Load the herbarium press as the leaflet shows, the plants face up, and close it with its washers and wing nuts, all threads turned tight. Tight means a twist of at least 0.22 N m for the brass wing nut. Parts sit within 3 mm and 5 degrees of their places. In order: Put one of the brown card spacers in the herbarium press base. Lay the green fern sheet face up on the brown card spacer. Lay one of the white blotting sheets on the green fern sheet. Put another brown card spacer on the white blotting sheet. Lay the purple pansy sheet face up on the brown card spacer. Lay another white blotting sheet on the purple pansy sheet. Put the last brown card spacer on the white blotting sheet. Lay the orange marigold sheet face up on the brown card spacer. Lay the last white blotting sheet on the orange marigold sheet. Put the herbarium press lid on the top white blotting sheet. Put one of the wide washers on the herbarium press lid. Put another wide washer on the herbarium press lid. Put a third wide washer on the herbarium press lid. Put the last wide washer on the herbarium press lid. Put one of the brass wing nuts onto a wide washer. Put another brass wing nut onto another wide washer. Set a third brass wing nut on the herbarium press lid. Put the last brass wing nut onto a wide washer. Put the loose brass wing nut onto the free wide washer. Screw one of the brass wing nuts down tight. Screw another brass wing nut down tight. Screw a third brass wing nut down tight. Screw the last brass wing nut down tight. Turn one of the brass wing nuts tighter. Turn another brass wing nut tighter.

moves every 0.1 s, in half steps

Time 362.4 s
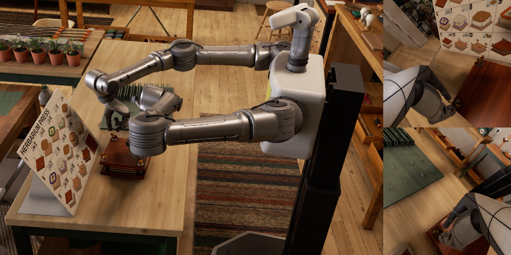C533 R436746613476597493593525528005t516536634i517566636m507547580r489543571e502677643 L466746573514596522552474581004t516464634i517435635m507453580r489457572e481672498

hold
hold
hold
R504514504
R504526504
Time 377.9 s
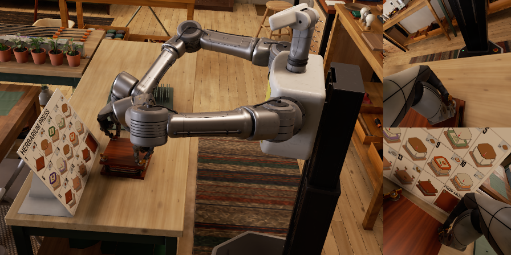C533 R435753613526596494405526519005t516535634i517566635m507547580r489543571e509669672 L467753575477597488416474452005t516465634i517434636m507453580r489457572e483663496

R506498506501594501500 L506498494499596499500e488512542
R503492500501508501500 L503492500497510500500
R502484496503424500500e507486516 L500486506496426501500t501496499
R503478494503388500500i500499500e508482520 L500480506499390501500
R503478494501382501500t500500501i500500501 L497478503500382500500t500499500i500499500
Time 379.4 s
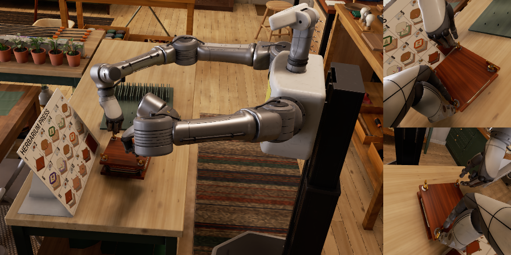C533 R436746613483597519561525425005t516536635i517565636m507547580r489543571e504678658 L466746574527596496595473483004t516464635i517435636m507453580r489457572e486663485

R508506506503382500500e487504408 L503506494499382501500
R507514507503382500500e491506415 L503514494497382503500
R507522507503382500500 L503522494496382501500
R507528510504382502500 L504528496497382500500e483532555
R505520509504414499500 L504522499497412503500e488520542
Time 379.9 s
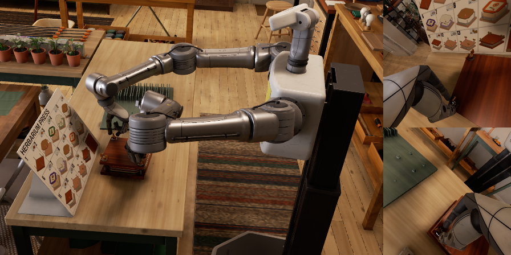C533 R436751613474596495596527511005t516536635i517565636m507547580r489543571e503681644 L466751574518596521565472571004t516464635i517435636m507453580r489457572e482669498

R506510506504462499500 L504508502497460503500
hold
hold
R504500502
hold
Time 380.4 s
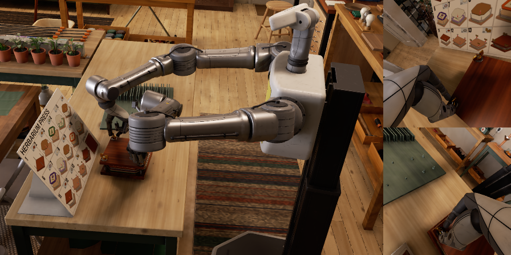C533 R436752613476597493593526528005t516536635i517565636m507547580r489543571e502681643 L466752574514596522551474582004t516464635i517435636m507453580r489457572e481670500

R504502502500510500500 L501502501500512500500
R504504499500554500500 L500506503500554500500
R504508496500598500500e503506494 L498510504500596500500
R504506493499614501500e500504517 L498508504500614500500e515488458
R502500496499616501500e503502541 L501502507501618501500e518482455
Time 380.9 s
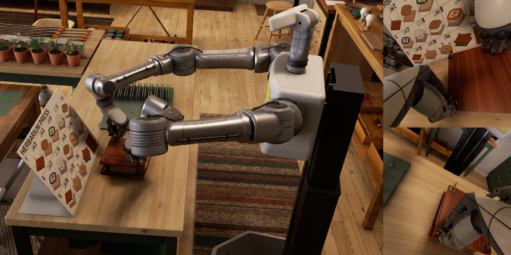C533 R436753612475597509592526469005t516536635i517566636m507547580r489543571e503683644 L466753574525596510589473538004t516464635i517434636m507453580r489457572e483670494

R501500499499618501500 L501498510501620501500
R500500500499618501500e510496568 L504500507501620501500e519482459
R497500500497618500500i500499499 L506500506503618500500t500499499e515474466
R497500500497618500500t500501499 L506500506503618500500i500501499e510468485
R499500501499616501500 L506500506503616500500e506460497
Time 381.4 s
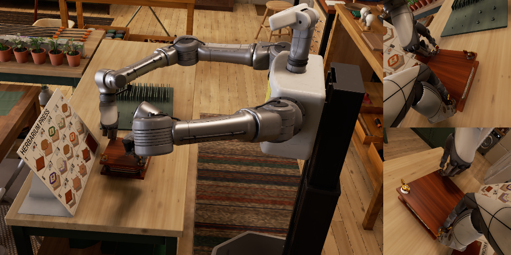C533 R435753612500596527502527404006t516535634i517566635m507547580r489543571e506681663 L466753575518596480565473429005t516464634i517434635m507453580r489457572e486664485

R498500504497612503500t500502499 L507500504503612500500e500454517
R498498504497606503500 L508498503503606500500i500502500e495442538
R498498504499600501500i499499500 L508498503503602500500t500497499i500503499
R500500506500600503500 L507500502500600500500t500492498i501508498m500500497r500500497e491494528
R501500504500602503500 L508500500500600500500t501488496i502512496e488542511
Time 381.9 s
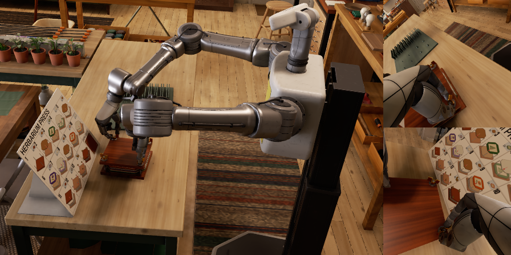C533 R435753613522596515420526446005t516535634i517566636m507547580r489543571e509672674 L466753575493597475476474406003t516463634i517435635m507453578r489457570e485654492

R501500504499604501500 L509500497500604500500t501489497i502510497m500500496r500500497
R501500507500610500500t500502500i500498499 L509500497499612499500t500491497m500500497r500500497
R503500509500616500500 L509498497499618499500t500494498i501508497m500500497r500500497
R504502507501618501500i500498499e485502464 L507500496499618499500t500495499m500500497r500500497e485522548
R504498504501582501500i500498500 L504496496497582500500t500495499i501506498m500500497r500499497
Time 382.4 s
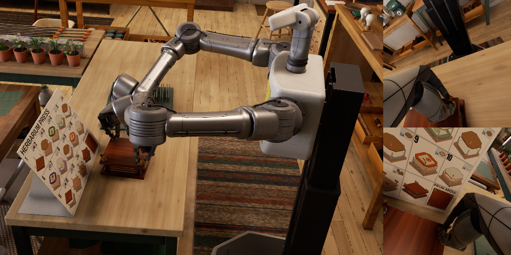C533 R435753613523597489412526540005t516535634i517566635m507547580r489543571e508670671 L467753574476597494407475472000t517462634i517437634m507453574r489457565e482664498

R503490497501490501500i500498500 L501488501497490500500t500495499i501505499m500500497r500499497
R500484494500414500500 L500484506497414500500t500495498m500500497r500499497
R503478494500386500500e509486524 L498480507499386501500t500497499i500502499m500500497r500499498e515464464
R506478494500382500500t500499500i500501500e507486516 L498478504500382500500i499500500r500499499e518454464
R506478494499382501500e503498509 L497478503500384500500t499507502i499494502m500500510r500501509
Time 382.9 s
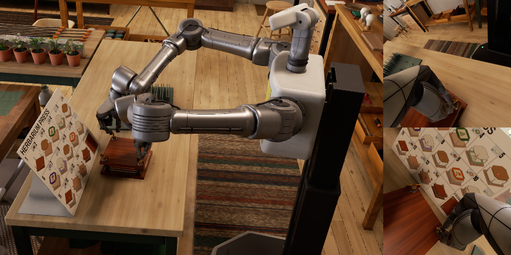C533 R436748613524596511411526464003t516537634i517564635m507547580r489543571e509668675 L467748575489597476457474414000t517458633i518440634m507453570r489455562e484657493

R504482496499388501500e496508496 L496484501500388500500
R504490496499392501500 L496490501501392501500r500501507
R507498496499394499500 L497498500501396501500e511524462
R509500497499394499500 L497500497501392501500r500500501
R509502497499390499500 L497504494501388501500
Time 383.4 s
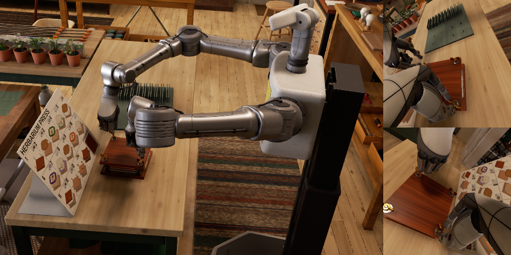C533 R435746613506597525475526407004t516536634i517565635m507547580r489543571e508673671 L466746575512596476542473413004t516464634i517435636m507453580r489456571e488656485

R510502499499386499500 L499502496500386503500
R511500500501382499500e475520413 L499502496499384501500
R513502502501382499500e480510409 L499500496499382501500
R511502503501382499500e483504406 L500502494499382501500
R510508504501382499500e488504409 L503508494499382501500
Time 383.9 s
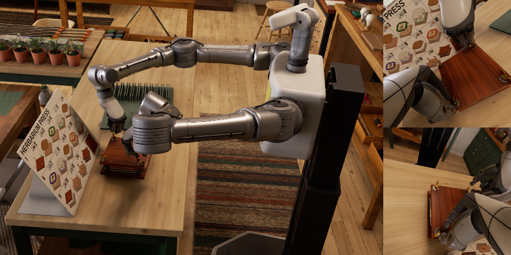C533 R436747613478597514578526444004t516536634i517565635m507547580r489543571e503678653 L466746574527596504596473509004t516464634i517435636m507453580r489456571e485663488

R508516506501382499500e492512419 L504518496497382503500
R507524507503382500500e494516439 L504526496496382501500
R505528509503386500500e498512460 L507528496497386500500
R506518506503422500500 L507518499497422500500
R507508502501468499500 L506508500497468500500
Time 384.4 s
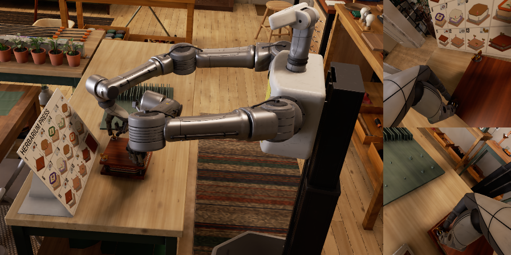C533 R436752613475597492593526527004t516536634i517565635m507547580r489543571e503681643 L466752574514596523552473581004t516464634i517435636m507453580r489456571e481670500

hold
hold
R504506499501550501500 L500506503499550501500
R504510496501600501500 L497510506500600500500
R503508494500618500500e501506510 L497508506500618500500e511492456
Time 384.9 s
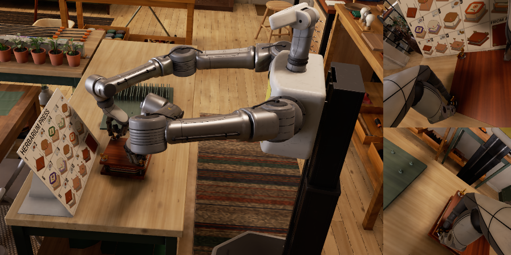C533 R436753613475597505595526482004t516536634i517565635m507547580r489543571e503683643 L466753574523596513583473550004t516464634i517435636m507452580r489456571e482670497

R502502496499618501500e501496535 L500504506501620501500e518484455
R500498497499618501500 L503500509501620501500
R500498497497618500500 L504498507501618501500
R499500499497618500500e512494574 L506500506501618501500e514476465
R497498500499618501500 L507500504503618500500e512466480
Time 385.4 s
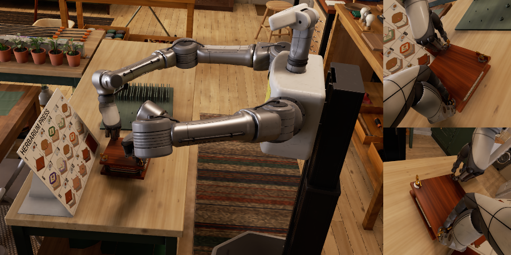C533 R436753612494596526525527407006t516535634i517566635m507547580r489543571e505682659 L466753575522596485581474447005t516464634i517434636m507452580r489456571e486666486

R497498503497616503500t500502500 L507500504501616499500e506458497
R497498503497612503500 L507500504503614500500
R498498504497606503500i499500500 L508500503503608500500i500502499e496444531
R498500504499598501500 L508500503501598499500e492448546
R501500504499596501500 L507500502500596500500i500502499e491484534
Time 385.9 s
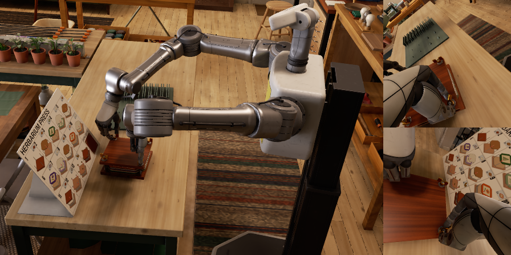C533 R435753613518596520435527429006t516535635i517566636m507547580r489543571e509674673 L466753575500597474498474403006t516465634i517434635m507452580r489456571e486653491

R501500504500598503500i500499500 L508500500500598500500e488540511
R500500506500602503500 L509500497500602500500i500502500
R500502506499610501500t500502499 L507500496500610500500i500502500
R503502506499616501500i500498499 L509500497499618499500t500498500
R504500507500618500500 L507500496499620499500e483526549
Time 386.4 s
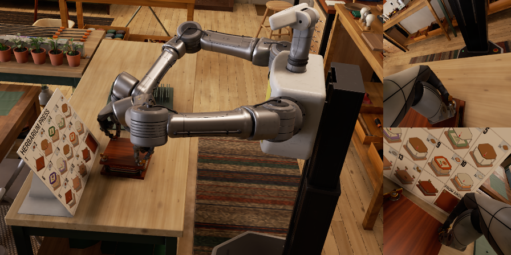C533 R435753613525597494405526519005t516535634i517566635m507547580r489543571e509670673 L467753575478597488416475452006t516466635i517435636m507452580r489456571e483663496

R504498507500596500500 L504500496497596500500e488514542
R503492500503510500500 L503492500497510500500
R503484494503424500500 L501486504497424500500e508480479
R503478494500388500500 L500480506499388501500t501497499i500499500e514468465
R503478494500382500500i500501500 L497478503499382501500t500500499e518460461
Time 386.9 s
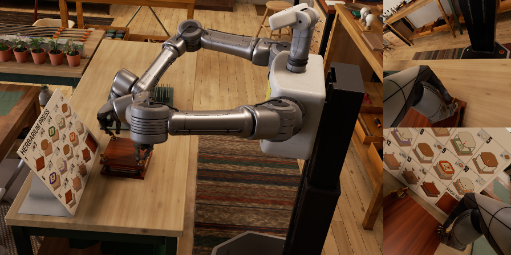C533 R435750613526597504404526488003t516537634i517564635m507547580r489543571e509669674 L467750575483597480436474428003t516463634i517435635m507452580r489456571e483660495

R503478494499384501500t500499500 L496480501500384500500t500501500e518460466
R504480493497388500500 L493482501501388501500e518460472
R507488496499392499500 L494490500501390501500
R507496496499394499500 L497496500501394501500e511512468
R509502497499394499500 L499500499501394501500e507542463
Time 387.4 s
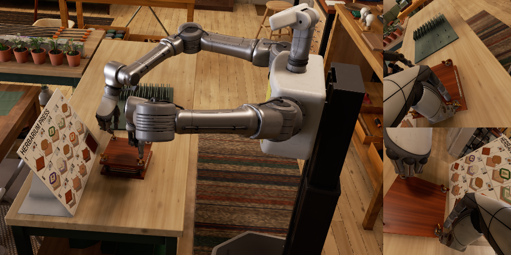C533 R435746613512597523453526416004t516536634i517565635m507547580r489543571e509671673 L466746575506596474520473406005t516464634i517435635m507452580r489456571e487654487

R510502496500390500500 L497502497501390501500
R511502497500386500500 L497502494500386503500
R511502500499384499500 L499502496500384503500
R511502503500382497500e477514409 L499502496500382503500e485520525
R511502503501382499500e481502405 L499500496499382501500
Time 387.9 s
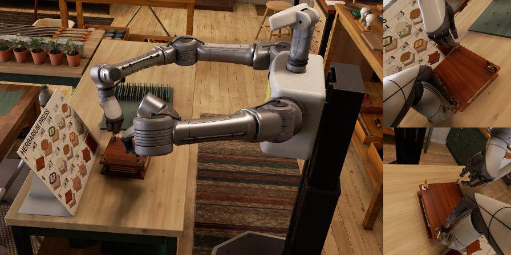C533 R436747613483597519561526425004t516536634i517565635m507547580r489543571e504678658 L466747574526596496595473483005t516464634i517435635m507452580r489456571e486663485

R510506504501382499500e485504406 L500506494499380501500
R510514507501382499500e489508416 L503516494499380501500
R508522506503382500500 L506524494496382501500
R507526507503382500500 L507526496496382501500
R507522507503414500500 L506520497496412501500e488520539
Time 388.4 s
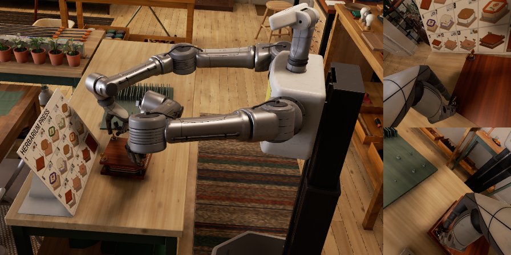C533 R436751613475597494595526519004t516536634i517565635m507547580r489543571e503681644 L466751574516596522559473576005t516464634i517435635m507452580r489456571e481670498

R506512503503462500500 L503510500499460501500e495506521
R506502500503490500500e498496480
hold
hold
hold
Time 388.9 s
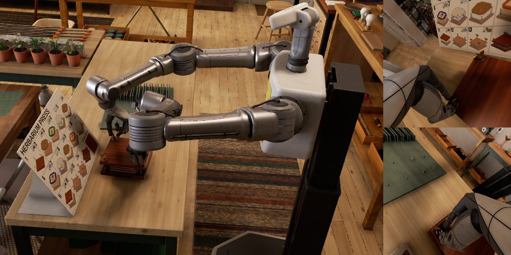C533 R436752613475597493592526528004t516536634i517565635m507547580r489543571e502681643 L466752573514596523551474582005t516464634i517435635m507452580r489456571e481670500

hold
R503500503
R503500503
hold
hold
R504506499500550500500 L500506503500550500500
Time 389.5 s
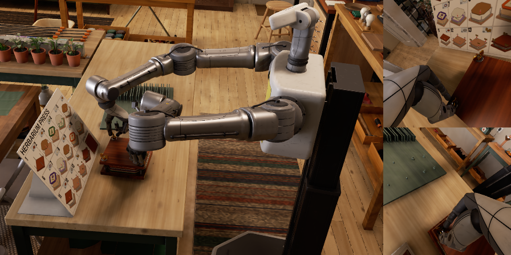C533 R436752613475597494594526524004t516536634i517565635m507547580r489543571e502681642 L466752574515596522555474579005t516464634i517435635m507452580r489456571e481670500

R504510496500600500500 L498510507500600500500
R504508496500618500500 L500508506500618500500
R503502494499618501500i500500501e502500540 L500502506500618500500e518486455
R500500497499616501500 L501500507501618501500
R500498500497616500500 L504500507501618501500e517480459
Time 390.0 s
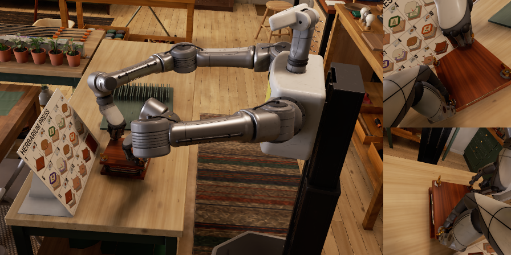C533 R436753613481596519571527435006t516535634i517566636m507547580r489543571e503683650 L466753575527596499596473498006t516465635i517434635m507452580r489456571e484668490

R499500499496618501500e514492578 L506500506501620501500e516474465
R497500500499618501500t500501500 L506500506503618500500i500501500e512468478
R497500503499616501500i499499499 L507500504503616500500e507460493
R497500503497612503500 L507500504503614500500i500502500e500452517
R498500504497604503500t500502500 L508502503501606499500e495442535
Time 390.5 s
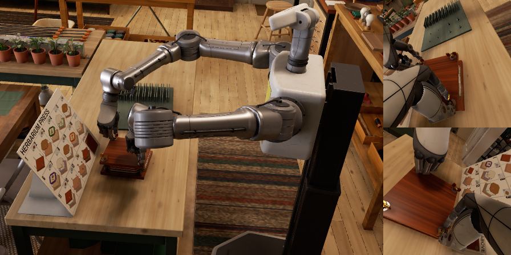C533 R435753612510596524464527410006t516535634i517566635m507547580r489543571e507678669 L466753575509597475532474409006t516465634i517434636m507452580r489456571e486659487

R497500506500598503500 L507500502501598499500t500499500e493450542
R500500506500596503500 L507500502500594500500i500502499
R500500506499596501500 L508500500500596500500i500503499e488540511
R500500506499598501500e503494506 L507500499500600500500
R501500504500606500500 L509502495500608500500
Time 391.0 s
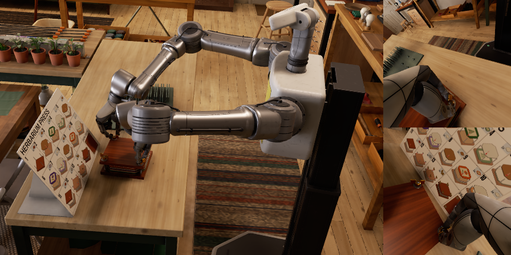C533 R435753613525597507407526475005t516535635i517566635m507547580r489543571e509671674 L467753575485597479446474420005t516465635i517434636m507452580r489456571e484659492

R503502506500614500500 L510502496500614500500
R504502507500618500500t500502500e487502469 L507502496499616499500t500498499
R506500506501602501500e487498466 L506500494497602500500
R503494500501520501500e495494486 L504494499497520500500
R503486494501432499500t501503499 L501486504497432500500
